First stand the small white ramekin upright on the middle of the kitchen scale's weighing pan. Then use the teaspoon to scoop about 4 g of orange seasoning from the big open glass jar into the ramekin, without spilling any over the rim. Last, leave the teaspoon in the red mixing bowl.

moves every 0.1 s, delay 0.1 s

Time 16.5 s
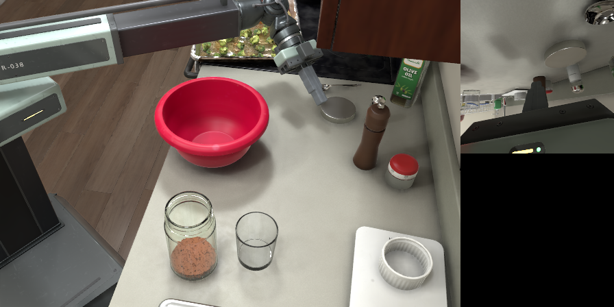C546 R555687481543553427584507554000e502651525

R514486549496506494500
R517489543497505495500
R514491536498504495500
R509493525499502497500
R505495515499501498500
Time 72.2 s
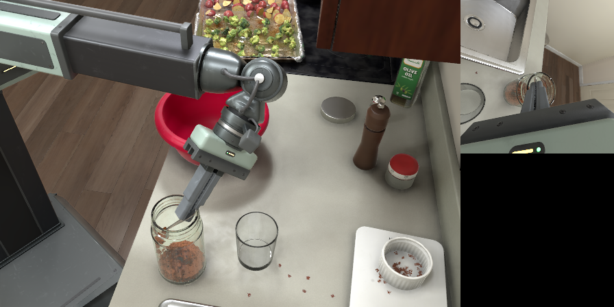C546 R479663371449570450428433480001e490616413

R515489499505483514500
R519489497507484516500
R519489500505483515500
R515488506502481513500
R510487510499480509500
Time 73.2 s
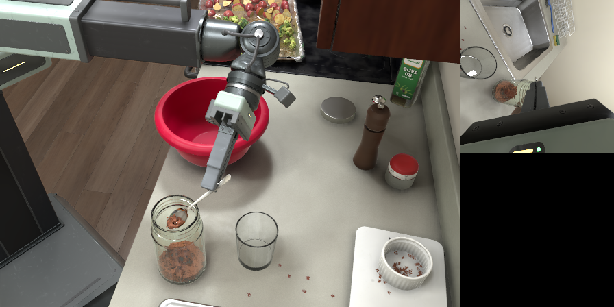C546 R490652378473553420482415450001e483616436

R495490510495484499500
R494490509494485497500
R493489508494488496500
R494491506495490496500
R496494504497493497500
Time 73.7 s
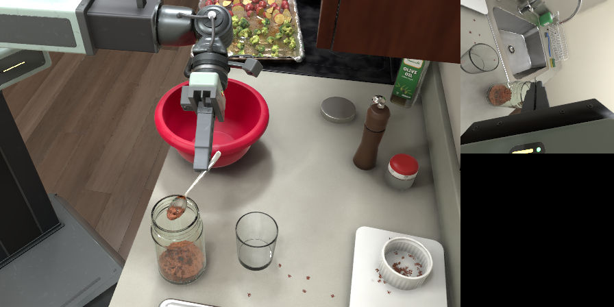C546 R487647382495546411490411455001e467616445

R497496503498496498500
R499497502499498499500
hold
hold
hold
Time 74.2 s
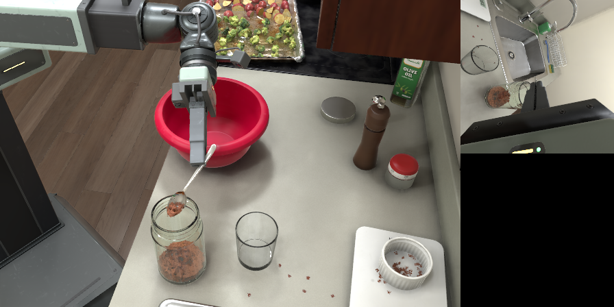C546 R486645383501543410490410457001e460616447

hold
hold
hold
R504500500500499499500
R511500500500498499500
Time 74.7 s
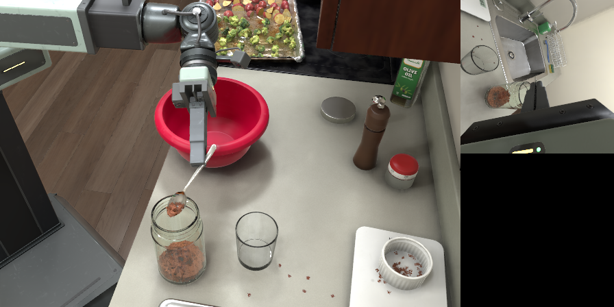C546 R486645383501543410490410457001e460616447

R521499501500496498500
R531499501500493497500
R541500502500491497500
R549501502501489497500
R553504502502487498500
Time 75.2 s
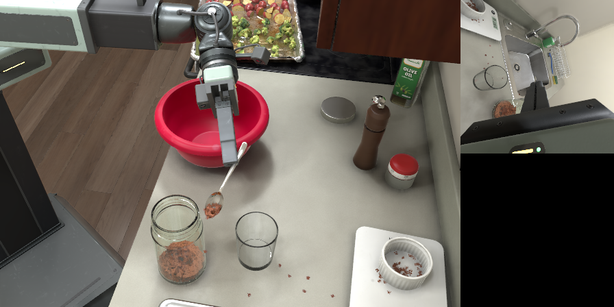C546 R502645384514544411491411455001e467616447

R553506501503486500500
R554508501504485501500
R554510501505484502500
R553511500505484503500
R553512499505485503500
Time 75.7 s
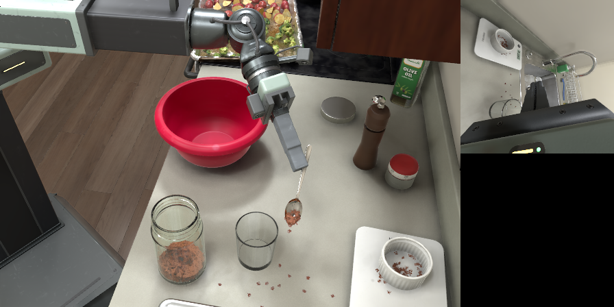C546 R535650384537551422507415448001e485616441

R553512498505485504500
R553513499505484505500
R552513499505483506500
R551514498504482508500
R549516498502479511500
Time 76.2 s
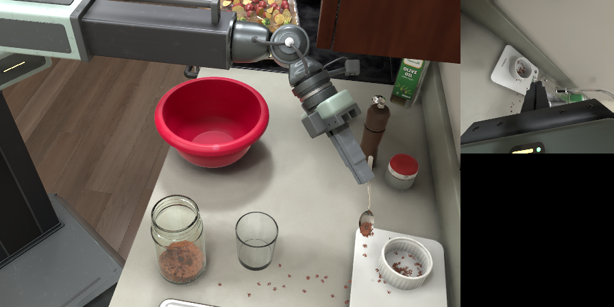C546 R564657383552561440532421447001e504616429

R545518499501478514500
R533522497506484513500
R520523495511494510500
R510515493515508501500
R505506492517521492500
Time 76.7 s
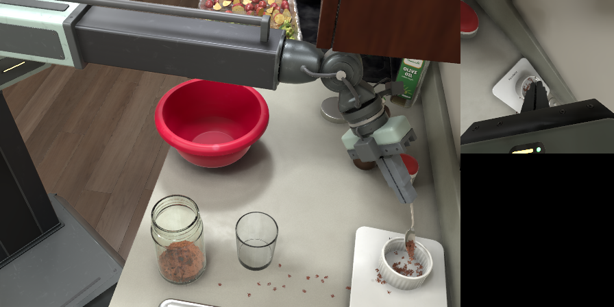C546 R580667381549577459552436444001e522616415

R503500491517529486500
R503497490517532484500
R502497490516533483500
R501497490516533483500
R499498490516533483500
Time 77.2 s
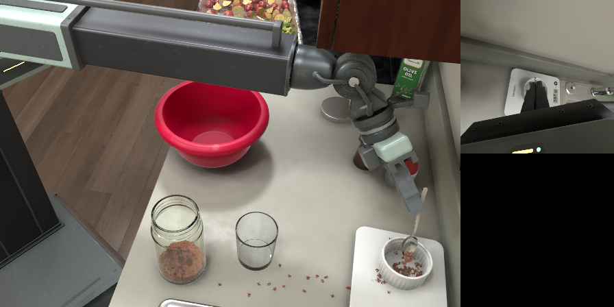C546 R581667375547576455490454412001e525616413

R497499490515533484500
R496500491514530486500
R496500493511526488500
R496500495508519492500
R498500497505511495500
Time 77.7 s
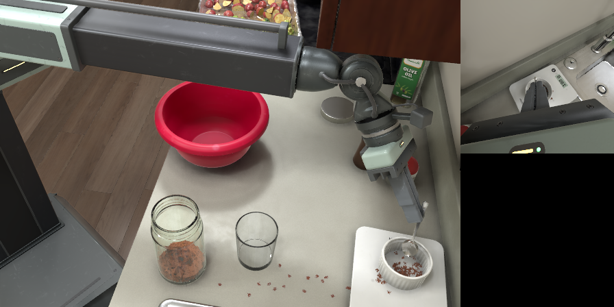C546 R579667371541576450439482423001e527616412

R499500498502505498500
hold
R500499500500500500500
hold
R500498501500500499500
R498494502498502497500
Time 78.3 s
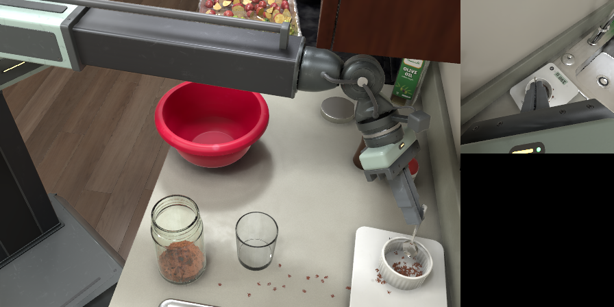C546 R579667370541576449435485426001e527616412

R493488503496504494500
R483481507493506491500
R471476510491509489500
R458476510491512491500
R449480510492513494500
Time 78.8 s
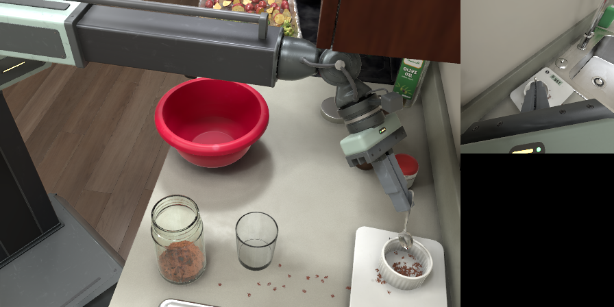C546 R572660373544565439426488434001e517616421

R445483510493514495500
R443484509493515496500
R443483509493515497500
R442483508492515497500
R442484508492516498500
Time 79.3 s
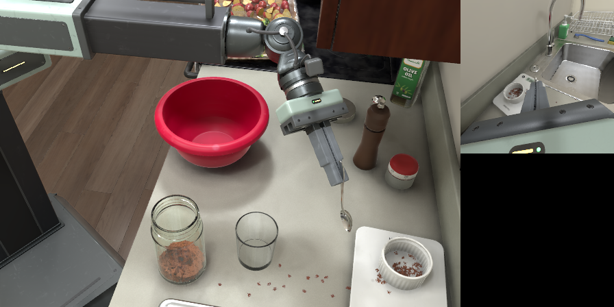C546 R539649379530550419410488459001e492616440

R442486508493516498500
R441486507494516499500
R440487507494517499500
R440489506495517500500
R441491506496517500500
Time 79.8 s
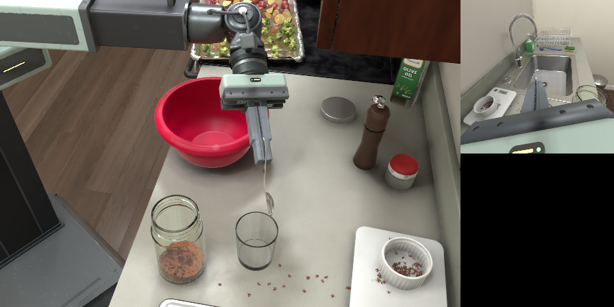C546 R507642384506539408401488488001e476616449

R443494504498517500500
R448499502500515501500
R456507499504510501500
R466515496507504500500
R479523492511497500500
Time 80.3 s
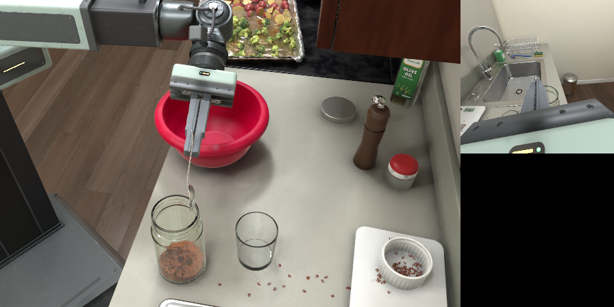C546 R481641385486538408401488510001e465616449

R489529489514490500500
R494531487516486500500
R496530486516485500500
R498529485516485500500
R501528483516485500500
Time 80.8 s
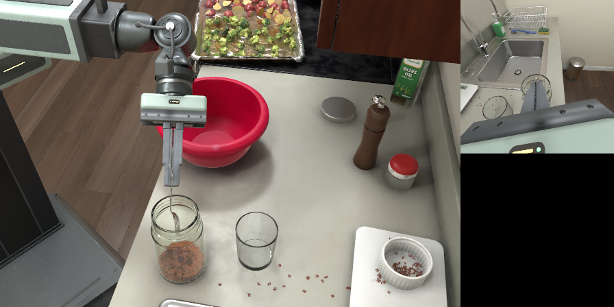C546 R474657378504562421402489486001e445616435

R503527483516485500500
R505524485516486500500
R505521489515488501500
R504517492513490502500
R503511495509493502500
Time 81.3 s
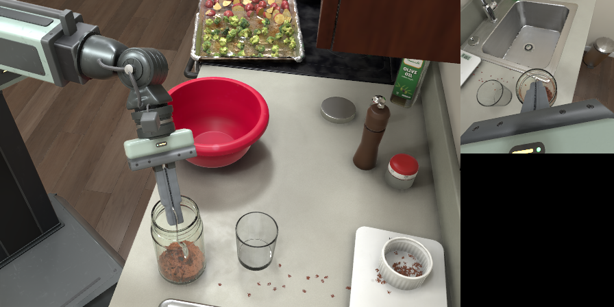C546 R476670370520581445409496460001e439616416

R501507498505496501500
R500503500503498501500
R500501500
hold
hold
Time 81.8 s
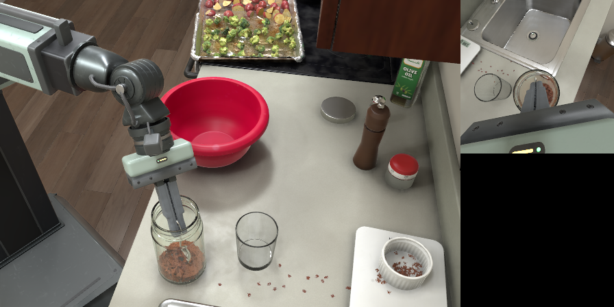C546 R477673369522585453411497454001e439616413

R500503500502500501500
R500506500504500502500
R501510500507499504500
R501512501509498507500
R503509501507499508500
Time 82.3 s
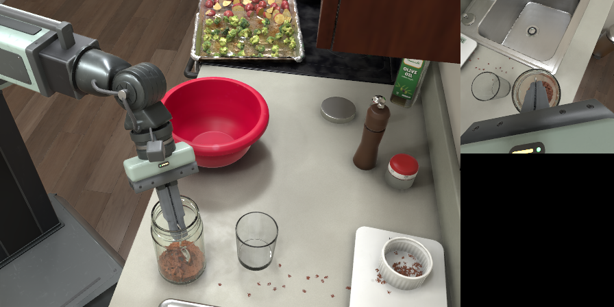C546 R477675369519589458412497454001e442616409

R504507501505499509500
R501505501504499509500
R498503500502500509500
R495502499502500510500
R493502499502500510500
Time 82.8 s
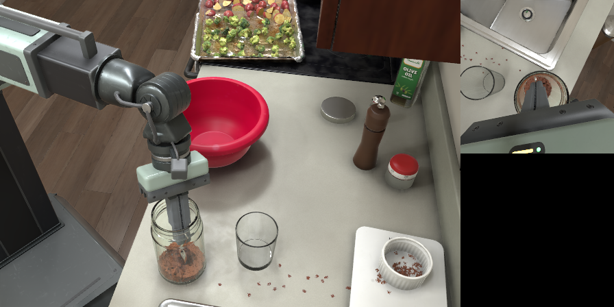C546 R477679369504594467414487451001e452616404

R490501498502501508500
R489499498501501506500
R490497497498500504500
R492495497495499503500
R497493497493499504500
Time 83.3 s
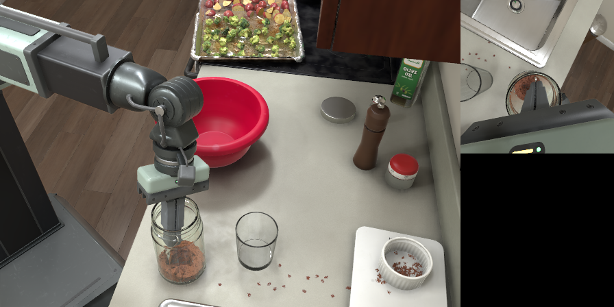C546 R472679368492594468416476452001e456616402

R501492497492499506500
R503491497492499507500
R504490499493499507500
R505490501494500507500
R505490502494500507500
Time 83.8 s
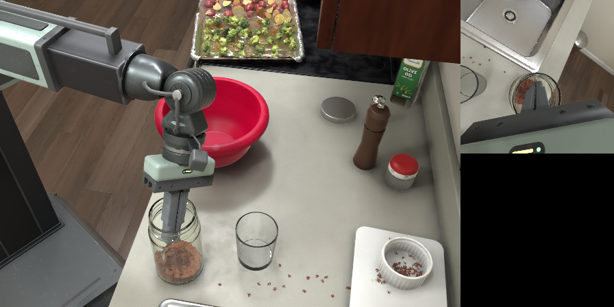C546 R473675367482587455421460455001e463616409

R506489502494499507500
R505489503495499507500
R505488504494499507500
R504487504494498507500
R504486505494498507500
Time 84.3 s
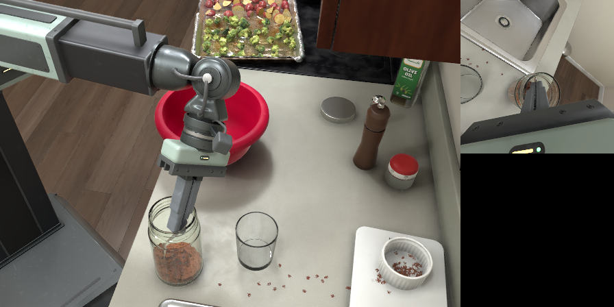C546 R476669369471578445428445459001e472616416

R505486505494498508500
R508485505495496510500
R511485504497494512500
R514488500501497515500
R518489497504500517500
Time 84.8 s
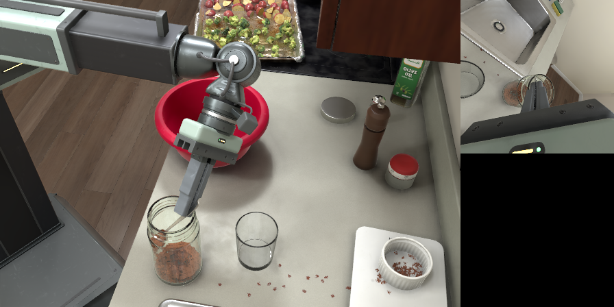C546 R480661371462567437443429459001e484616421

R521486500503498517500
R519481505499494516500
R512480510496490511500
R505482512493487506500
R499483512492486502500
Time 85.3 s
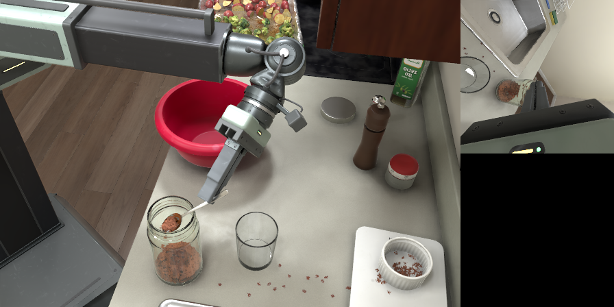C546 R489653373452555432468416455001e496616428

R497485512492486499500
R496488510492488498500
R496489508494490497500
R497492505496493498500
R498495504497496499500
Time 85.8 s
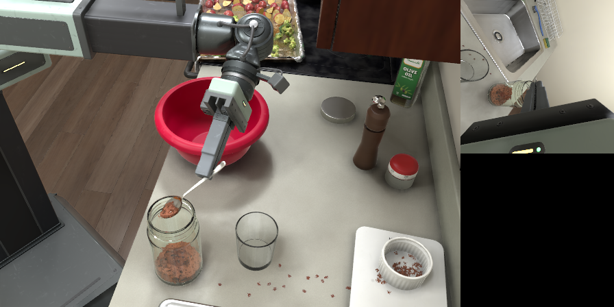C546 R488647379469546417476411461001e483616439

hold
R500499500
R500500499500500500500
hold
hold
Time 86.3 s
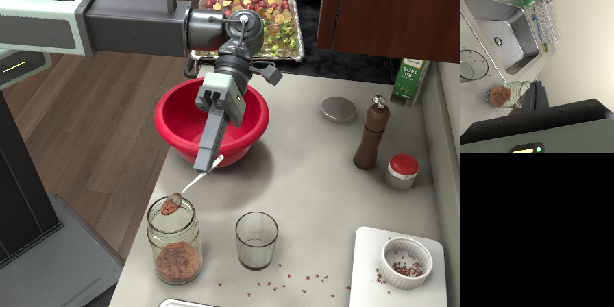C546 R487645380473544414476411462001e480616441

hold
hold
hold
hold
R505499501500498500500
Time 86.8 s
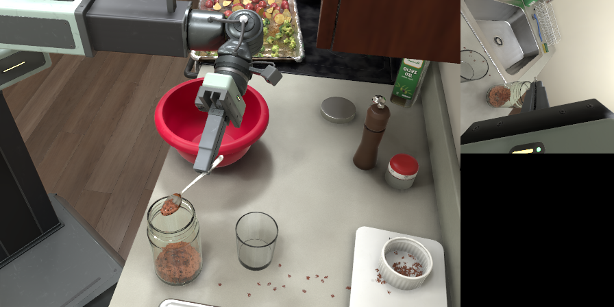C546 R487645380473544414476411462001e481616441

R511499501500496499500
R521500502500493499500
R531500504500490499500
R542500506500486498500
R549501507501482498500
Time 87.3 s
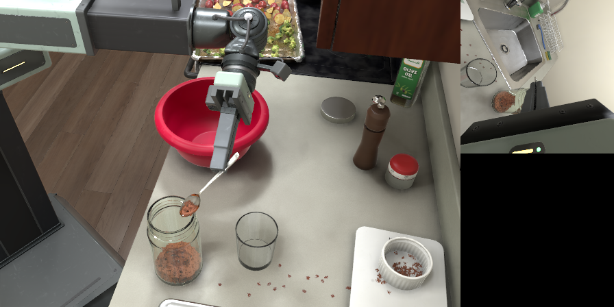C546 R496645381482544412479411460001e483616444

R554504506502480499500
R556506505503479500500
R557508504504479500500
R556510503505479501500
R555512502506478502500
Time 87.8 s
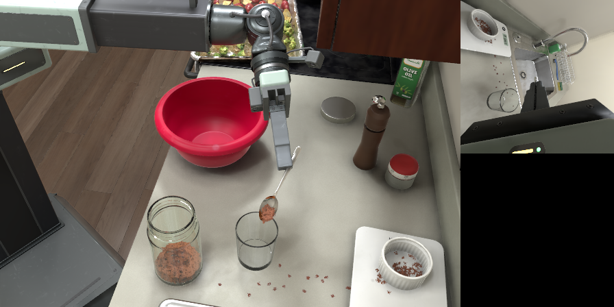C546 R528649384517548414496413450001e493616444

R555512501506477503500
R554512500506477503500
R554513500506477504500
R553513499505477506500
R552514499504476508500
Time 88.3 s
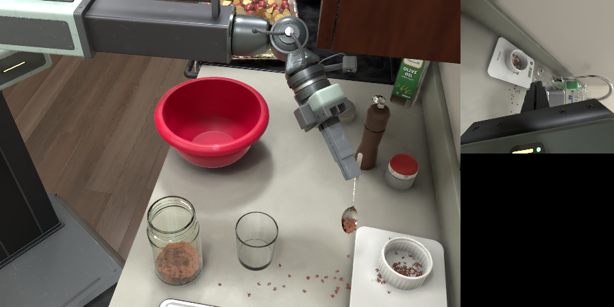C546 R555655384543558430521419446001e501616435

R547517498503475511500
R540520497503476513500
R526522496507485512500
R514521496511496508500
R506512496512505501500
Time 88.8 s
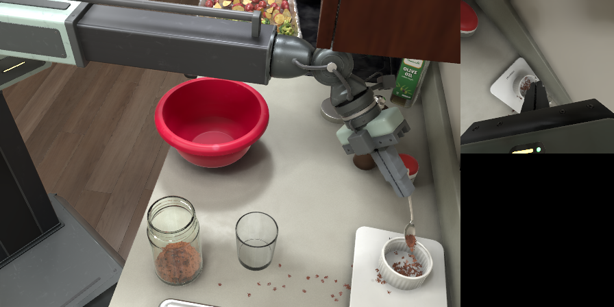C546 R579666382552574457557433453001e521616417

R503503495510511496500
R502499496508513494500
R503498496507514493500
R502499495507514492500
R502498495507514492500
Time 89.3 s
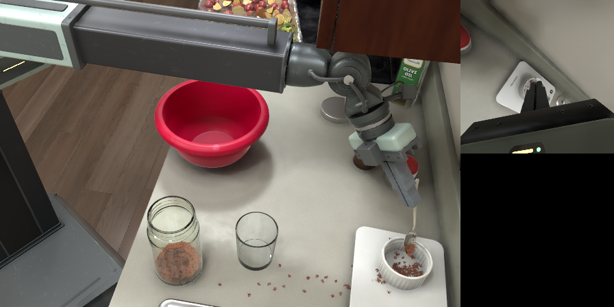C546 R581667380549577459538438431001e523616414

R501498496507513493500
R501498497506511494500
R501498498504507496500
R500499499502504498500
R500499499
